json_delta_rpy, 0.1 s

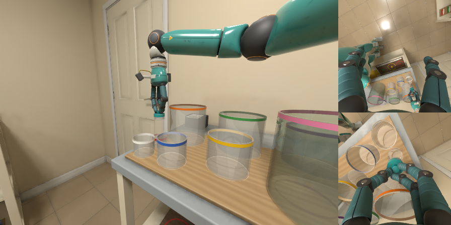R 556 -270 1021, -1 -1 -100, 99 -15 -1, 1, tips 0 -12 145, 12 14 147, -12 -3 143. L 388 268 1271, 0 0 -100, 100 -8 0, 126, tips 0 75 145, 12 -74 147, -12 -74 147. Base. Head -35 10. Camera 184 -53 1083, 81 -56 -18, -57 -82 0

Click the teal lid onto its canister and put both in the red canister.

{"right": {"position": {"x": -0.5, "y": 0.6, "z": -13.0}, "rotation": {"roll": 0.0, "pitch": 0.1, "yaw": -3.9}}}
